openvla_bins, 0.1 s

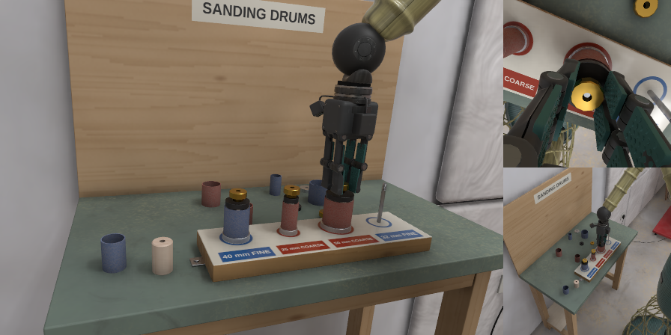R 166 24 680, -6 96 26, 91 -6 42, 27. Camera 1180, 5 -96 -27

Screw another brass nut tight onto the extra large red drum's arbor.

128 128 128 125 169 139 37
